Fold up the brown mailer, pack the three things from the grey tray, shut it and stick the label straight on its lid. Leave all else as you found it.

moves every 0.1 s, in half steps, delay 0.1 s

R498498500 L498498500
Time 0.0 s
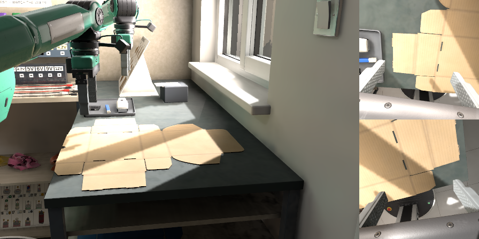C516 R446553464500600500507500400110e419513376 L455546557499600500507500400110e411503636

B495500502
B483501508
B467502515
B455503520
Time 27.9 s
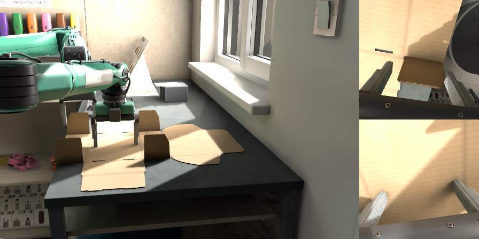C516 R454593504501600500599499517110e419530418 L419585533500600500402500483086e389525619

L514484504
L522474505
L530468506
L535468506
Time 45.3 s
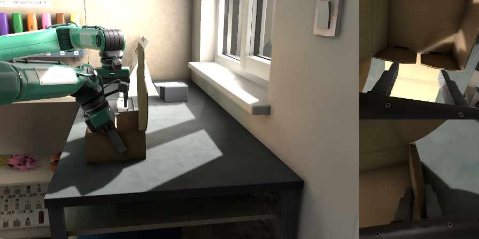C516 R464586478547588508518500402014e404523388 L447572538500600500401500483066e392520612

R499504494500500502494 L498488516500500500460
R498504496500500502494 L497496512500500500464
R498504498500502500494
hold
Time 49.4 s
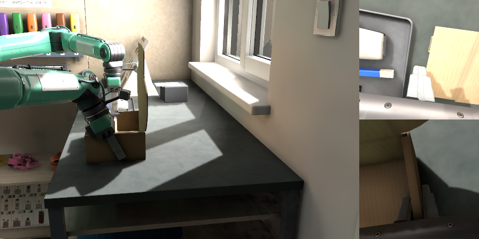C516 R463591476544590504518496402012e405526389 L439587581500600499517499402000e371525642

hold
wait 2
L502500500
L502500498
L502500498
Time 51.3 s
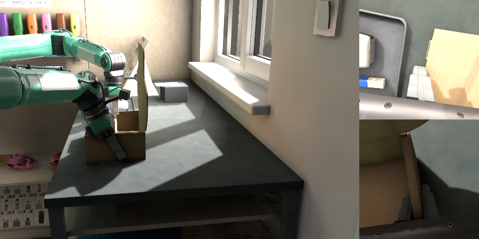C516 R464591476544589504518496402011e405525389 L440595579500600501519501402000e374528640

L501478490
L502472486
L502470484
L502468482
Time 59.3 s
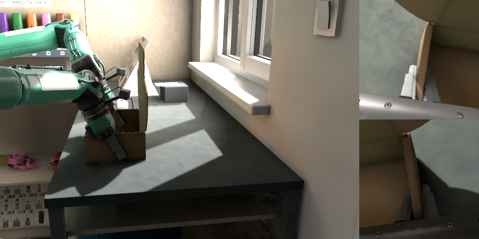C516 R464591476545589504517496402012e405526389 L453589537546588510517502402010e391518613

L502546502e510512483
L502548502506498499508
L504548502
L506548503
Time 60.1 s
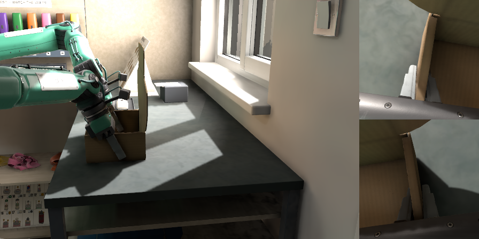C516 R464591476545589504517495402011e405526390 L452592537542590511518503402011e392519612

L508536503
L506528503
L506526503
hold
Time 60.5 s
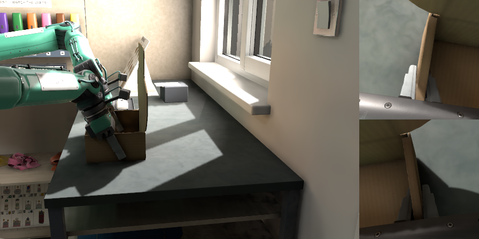C516 R464591476545589504517495402011e405526389 L452592537542590511518503402011e392519612

hold
R504520500497500494517 L506520503507498493517
R502508500498500496519 L506508503507498495519
R502470502499500506500e501476506 L504470500501498506500
R502424502500500518500 L502424500494498517500
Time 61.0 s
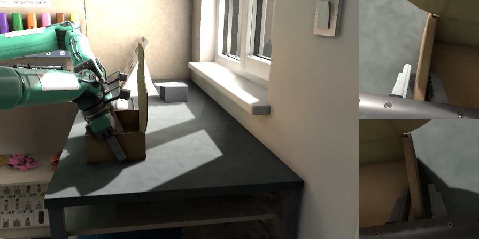C516 R463591476544590504518495402030e405525389 L452591537542590512518504402030e392519612

R498392502499500526500 L494390499491498523500e490452501
R490390501499498528530 L488390503491502525533e492458497
R493410493499486524500 L489424523493514521500e486478518
R500438484496476518500 L490464551498526516500
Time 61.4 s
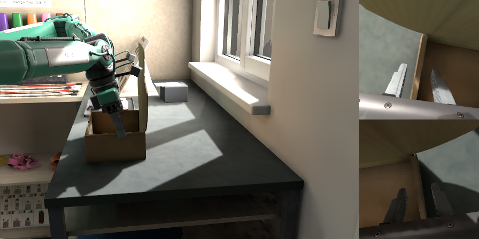C516 R464571476527596504519498402051e405516392 L452572537526596506517501402051e390510612

R503458478495468511500 L490490567503534510500
R501470476495464507500 L489502571503538506500
R499476474495464505500 L490506569503538504500
R499478472493464505500 L490508569503536504500
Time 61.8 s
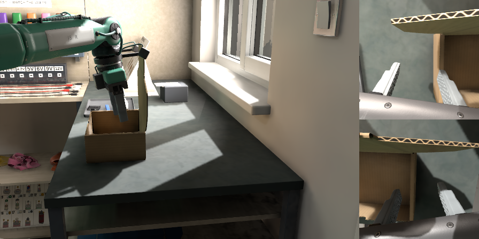C516 R464561472515599505541499409060e404513391 L450567550518598501493502400063e384511623

R499476472493464507500 L490508569503536504500e470514545
R501476474495464507500 L489508571503538504500e469510543
R501476474495464505500 L490506569503538504500
R499476472495464505500 L490506569503538504500
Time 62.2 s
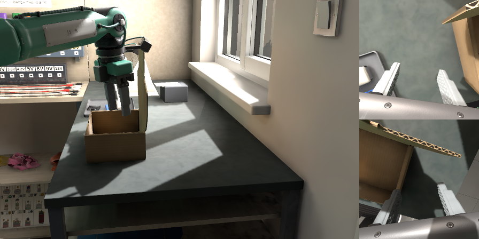C516 R464556465509600505564498423060e403512390 L448569565515599498465503406063e377514633

R499476472495464505500e500492502 L490506569503536504500
R501476472493464505500e500488504 L490508569505536505500
R502476470493464505500e502494504 L490506569505538505500
R499478474495466505500e502496504 L490506569503538504500
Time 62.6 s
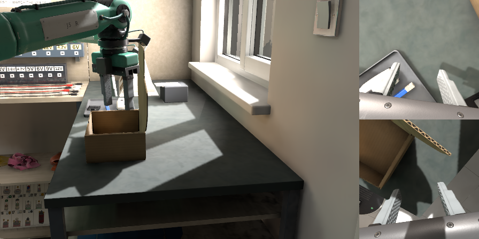C516 R465550459503600502583498444060e402510389 L446571580510599497440504420063e370517642

R498486484498480504500 L489506571503538504500
L489506571503538504500
L490506569503538504500e477506519
L490508567503536504500e478504517
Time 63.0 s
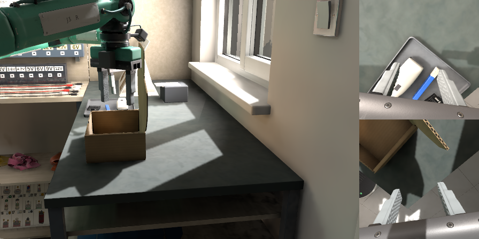C516 R465547455500600501591500458060e401510389 L444572596506600497419503441063e363519648

R498500500500500500500 L490508565504536502500
L491514561506538503500
L492528545505538505500
L495540528503536504500
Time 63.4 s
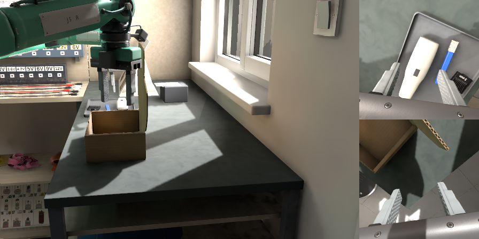C516 R465548455500600500591500458060e401510389 L442575610503600498406502466063e358521652

L497528512502522502500
hold
hold
L498498500
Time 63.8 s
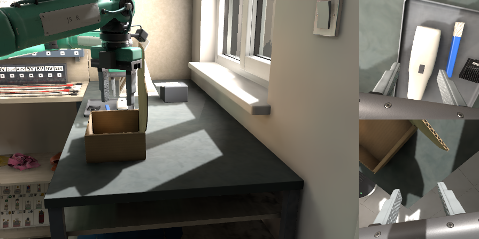C516 R465548455500600500591500458060e401510389 L442580614500600499401500483063e357524653

hold
hold
R498500498
L496498498
hold
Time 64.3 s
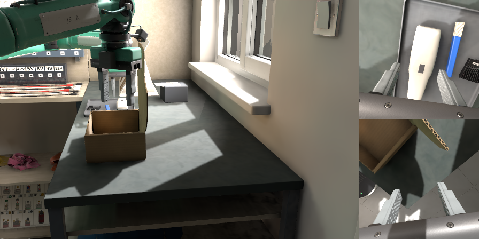C516 R465548455500600500591500458060e401510389 L442580614500600499402500483063e357524653

hold
hold
L491532505500502500500
L485560510e495518505
L487552508e498516504
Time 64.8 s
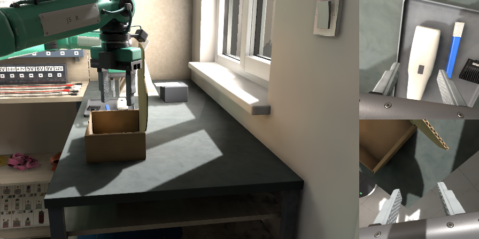C516 R465548455500600500591500458060e401510389 L441583614500600500401500483063e357525653

L494522503
L498510500
L500504498
L498502498
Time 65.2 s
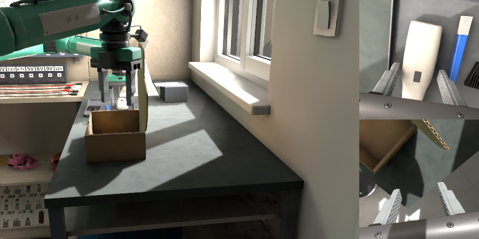C516 R465548455500600500591500458060e401510389 L439591615500600499401500484063e356527654

L498500500
L498498500502500500497
L498498500
L498498500500502500497
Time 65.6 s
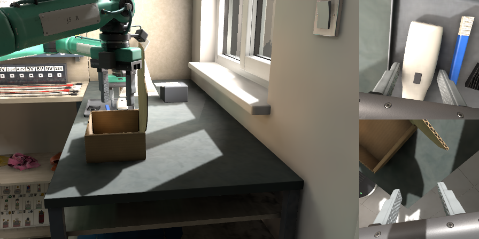C516 R465548455500600500591500458060e401510389 L439591615500600500401500484061e356527654

L498498500500500500497
L498498500500500500497
L498498500500500500497
L498498500500500500497
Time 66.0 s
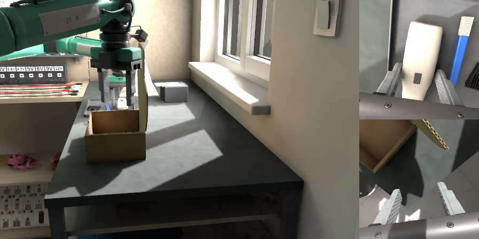C516 R465548455500600500591500458060e401510389 L439591615500600500401500484055e356527654

L498498500500500500497
L498498500500500500497
L498498500500500500497
L498498500500500500497
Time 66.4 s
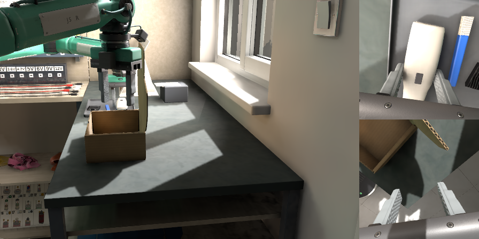C516 R465548455500600500591500458060e401510389 L439591615500600500401500484049e356527654

L498498500500500500497
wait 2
L498494500500500498497
L498488500
L498460500500500500500
L498418498
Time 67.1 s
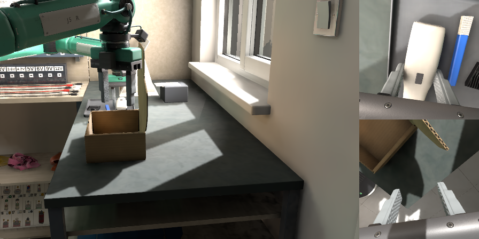C516 R465548455500600500591500458060e401510389 L439590615500600500401500484048e356527654

L498414498
L498454498
hold
hold
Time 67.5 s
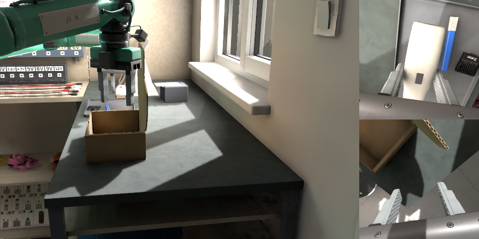C516 R465548455500600500591500458060e401510389 L439577615500600500401500484048e355523654

hold
L499484458e520486484
L502470416e538478470
L504462400e547480463
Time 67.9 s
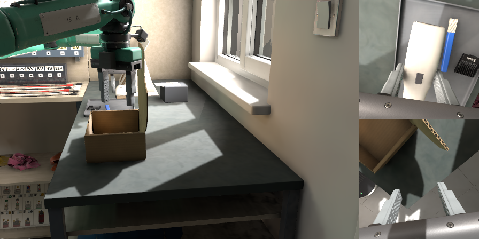C516 R465548455500600500591500458060e401510389 L440576612500600500401500484048e357522653

L502464400e549484460
L502466402e550482456
L504468402e548480453
L504472402e548480449
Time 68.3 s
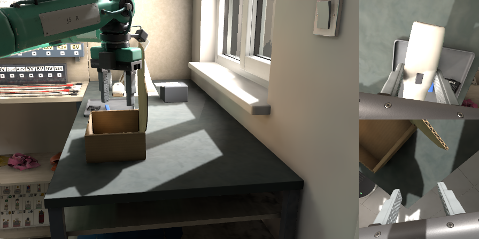C516 R465548455500600500591500458060e401510389 L441569590500600500401500484048e367517645

L502476400498498500500e549484446
L504484400e549490442
L504492400e550494438
L504496400500500500500e548494433
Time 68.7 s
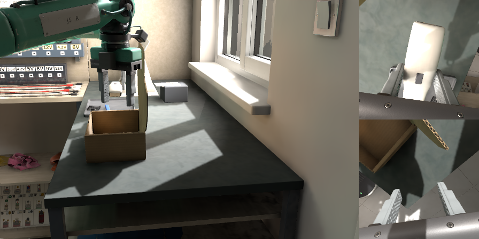C516 R465548455500600500591500458060e401510389 L442565568500600500401500483048e377513633

L504496398e547494429
L504496398e545494425
L504496400e542496422
L504496400e538498420
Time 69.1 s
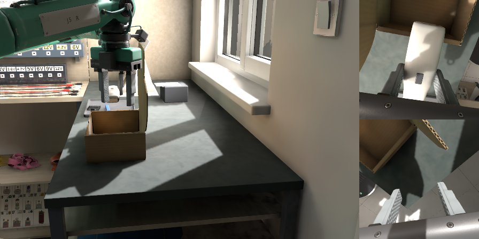C516 R465548455500600500591500458060e401510389 L444564546500600500401500483048e387511618

L504496400e534500420
L502496400e533500413
L502498400e529502409
L504502402e523502410
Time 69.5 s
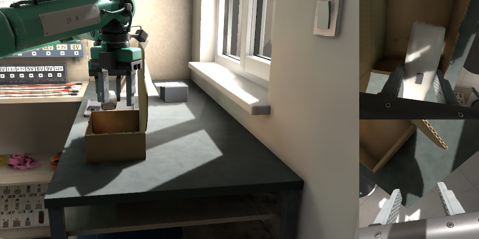C516 R465548455500600500591500458060e401510389 L446564523500600500401500483048e395510600

R498498502 L503512408
L502544436
L500578466
L499596488498498500500e512554485
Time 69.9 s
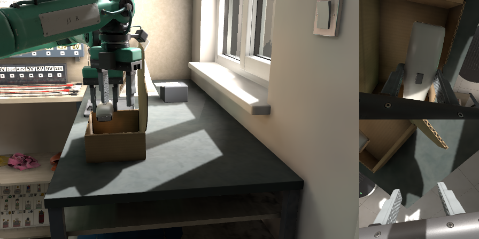C516 R465548455500600501591500458060e401510389 L447569503500600501401500483048e399513582

L498594498e509550493
L498568502
L498538502
L498518502
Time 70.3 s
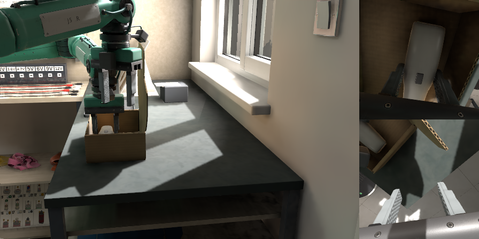C516 R465548455500600500591500458060e401510389 L447588502499600500402499482048e401523581

L498510502500500498510
L498504502
hold
hold
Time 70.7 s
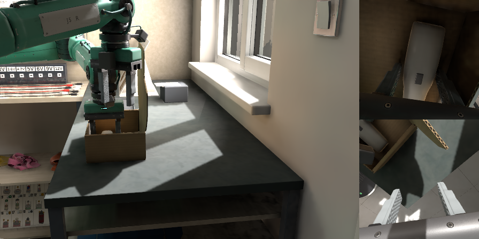C516 R465548455500600500591500458060e401510389 L447592502500600500402500482058e401525581

hold
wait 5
L496496503
hold
hold
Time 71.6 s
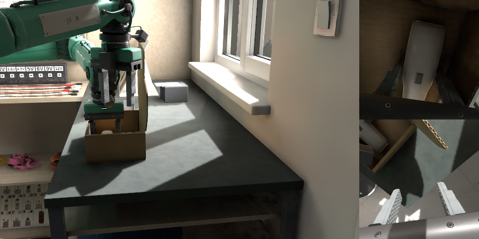C516 R465548455500600500591500458060e401510389 L447592502500600500402500482058e401525581

hold
L498452502
L498404502e494452497
L498384502e493442493
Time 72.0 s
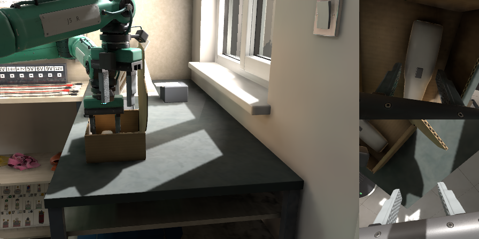C516 R466548455500600500591500458060e401510389 L447585502500600500402500482058e401523582

L495392507500498500513e490446499
L485418537500488502500
L475446570500476500500
L468476595500468500500
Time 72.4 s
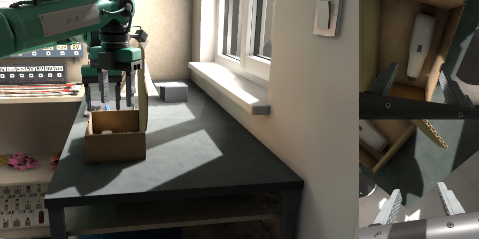C516 R465548455500600501591500458060e401510389 L445564507500600500403500476071e398511585

L465494605500464500500e472492597
L463502606500462502500e466494597
L463504604500464502500e460498596
L463504606500464500500e457502591
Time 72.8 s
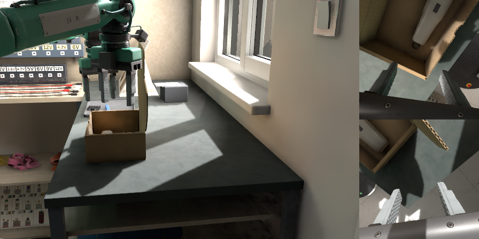C516 R465548455500600500591500458060e401510389 L438563529500600500413500450071e392508606

L463502606500462500500e451502589
L463506606500462500500e445504586
L465510607500462502500e442508584
L465512605500464502500e438512579
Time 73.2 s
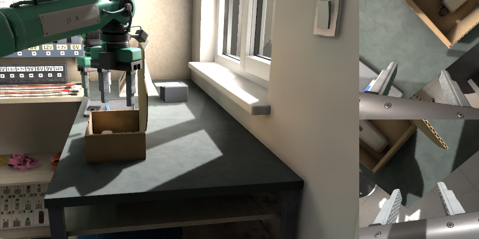C516 R465548455500600501591500458060e401510389 L430565552501600500431500428071e380508627

L463514604500464500500e435514575
L463516604500462500500e431516570
L465516605500462500500
L465516605502464500500
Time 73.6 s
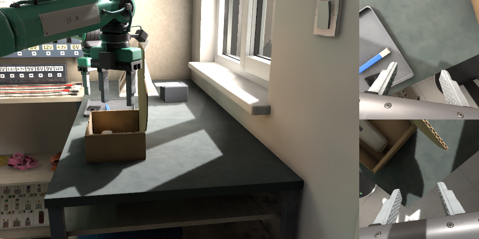C516 R465548455500600500591500458060e401510389 L422568575500600499454500411071e365510645

L463516604502464502500
L465516603500462502500e424520549
L466520601500462500500e422518543
L472536583500462500500
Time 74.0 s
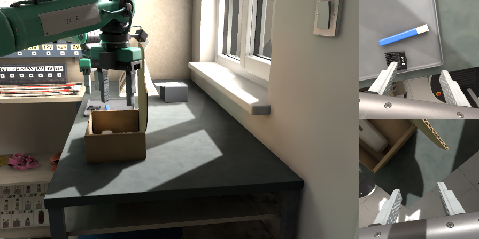C516 R465548455500600500591500458060e401510389 L415572598500600499482499402071e347515658

L479550558500466500500
L488534529502480500500
L495510507
hold
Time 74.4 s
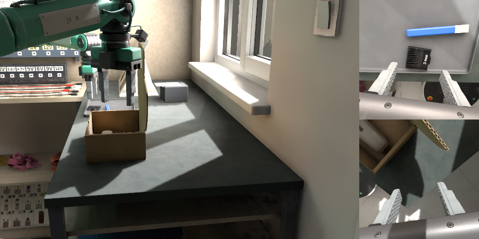C516 R465548455500600500591500458060e401510389 L411580609500600500501500400071e336520663

L498498498500500500500
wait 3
L500498498
hold
hold
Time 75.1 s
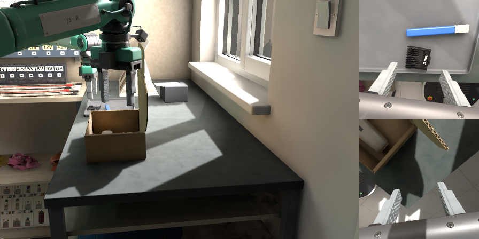C516 R465548455500600500591500458060e401510389 L411580609500600500502500400071e336520663

hold
L496532500500498500497
L494562501500496500500
L496558502
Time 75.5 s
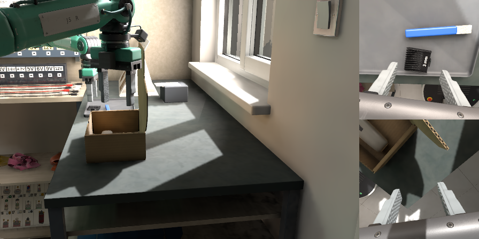C516 R465548455500600500591500458060e401510389 L411585609499600500503500400068e337521663

L498536500
L498518500
L500508500
hold
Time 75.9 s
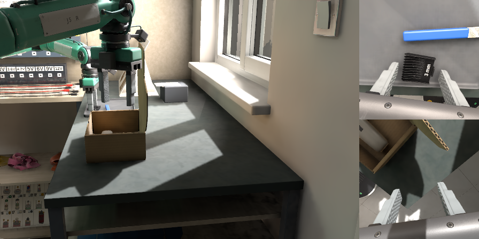C516 R465548455500600500591500458060e401510389 L410593609500600500503500400068e337525664

hold
L498498500500498500497
Le504494498
L498498500500500500497
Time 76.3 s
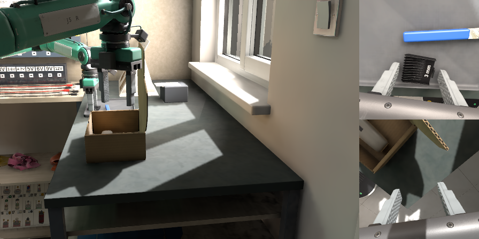C516 R465548455500600500591500458060e401510389 L411593609500600500504500400065e337525663

hold
L498498498500500500497
L498498498
L498498500500500498497
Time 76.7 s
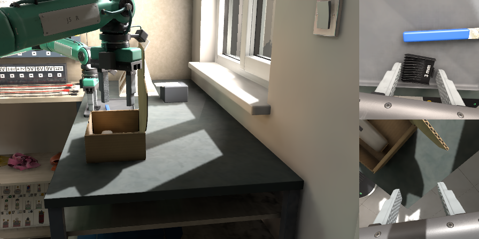C516 R465548455500600500591500458060e401510389 L411593609500600500504500400059e337524663

hold
L498498500500500500497
hold
L498498500500500500497
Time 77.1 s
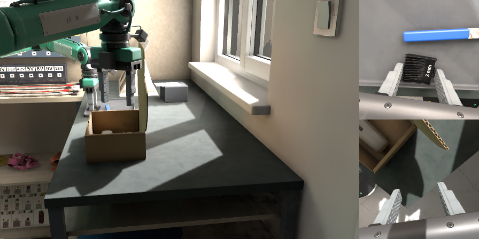C516 R465548455500600500591500458060e401510389 L411593609500600500504500400053e337524664

hold
L498498500500500500497
hold
L498496498
L498484498
L498464500
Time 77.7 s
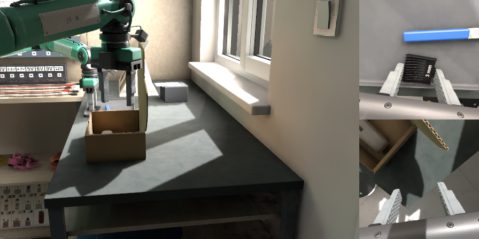C516 R465548455500600500591500458060e401510389 L411593609500600500504500400050e337524664

L498432500
L498412500
L498436500e500476496
hold
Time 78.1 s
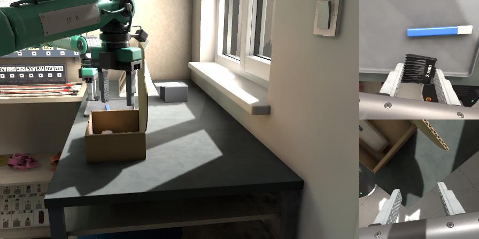C516 R465548455500600500591500458060e401510389 L411580609500600500504500400050e336521664

L498498500
hold
L501494494
L517476462500498498500
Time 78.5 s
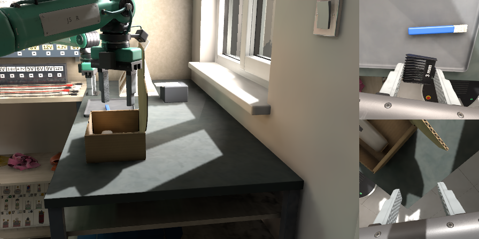C516 R465548455500600500591500458060e401510389 L410577609500600500504500400050e336519663

L535456428500496498500
L545448413500496498500
L545450411500496496500e579462449
L545464409500496496500e579464443
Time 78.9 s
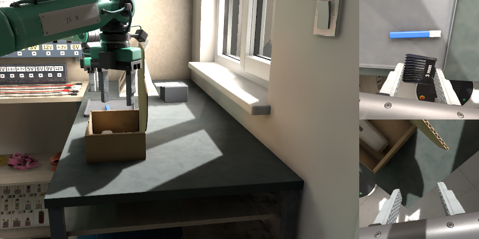C516 R465548455500600500591500458060e401510389 L417569596501600500506500400050e347515657

L546480405500496496500e582476437
L546492401500496496500e581482433
L548496401498494496500e577486429
L548496401e574490424
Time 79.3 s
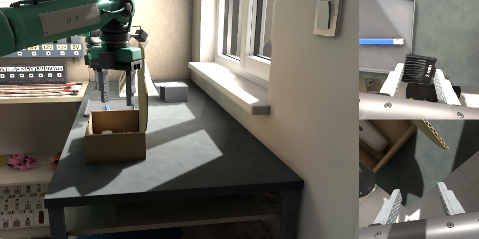C516 R465548455500600500591500458060e401510389 L428564576504600501509501400050e365508644

L546496403500496498500e570494420
L546496403500496496500e565492415
L548498403498496496500
L548498403498496496500
